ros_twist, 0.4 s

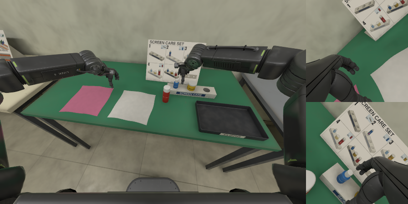R 647 -170 166, 0 0 -100, 100 0 0, 76, tips 12 -4 105, 20 87 105, 5 83 106, -9 34 54, -18 32 48. L 624 229 152, 1 0 -100, -99 14 -1, 63, tips 13 -2 105, 20 -77 105, 5 -77 105, -9 -34 56, -18 -33 50. Base. Head 0 49. Camera 133 0 534, 66 0 -75, 0 -100 0

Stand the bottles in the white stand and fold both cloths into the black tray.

right_twist: {linear: {x: -0.060, y: 0.145, z: 0.002}, angular: {x: 0.00, y: 0.00, z: 0.00}}
right_gripper: {position: 0.074}
right_thumb: {thumb_x: 0.000, thumb_y: 0.000, thumb_z: 0.000}
right_index: {index_x: 0.000, index_y: -0.007, index_z: 0.000}
right_middle: {middle_x: 0.000, middle_y: 0.000, middle_z: 0.000}
right_ring: {ring_x: 0.000, ring_y: 0.000, ring_z: 0.003}
right_little: {little_x: -0.001, little_y: 0.000, little_z: 0.002}
left_twist: {linear: {x: -0.001, y: 0.001, z: 0.000}, angular: {x: 0.00, y: 0.00, z: 0.00}}
left_gripper: {position: 0.063}
left_thumb: {thumb_x: 0.000, thumb_y: 0.000, thumb_z: 0.000}
left_index: {index_x: 0.000, index_y: 0.000, index_z: 0.000}
left_middle: {middle_x: 0.000, middle_y: 0.000, middle_z: 0.000}
left_ring: {ring_x: 0.000, ring_y: 0.000, ring_z: 0.000}
left_little: {little_x: 0.000, little_y: 0.000, little_z: 0.000}
cmd_vel: {linear: {x: 0.000, y: 0.000}, angular: {z: 0.000}}
head: {pan: 0.00, tilt: 0.00}
